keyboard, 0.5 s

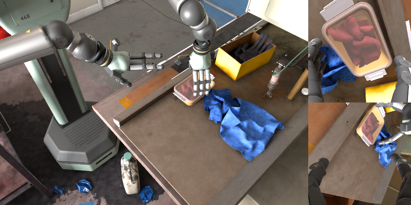R -50 613 604, 67 72 19, 74 -67 -5, 113, tips 0 -67 145, 23 103 129, 0 64 147, -23 103 129. L 164 700 671, 1 100 -1, -17 1 98, 126, tips 0 74 145, 23 -72 147, 0 -72 147, -23 -72 146. Camera 789, 0 78 62, 100 0 0

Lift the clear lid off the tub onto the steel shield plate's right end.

R> d38 f27 s10 i22 e13 j3 L> d5 r7 w5 i1 e53
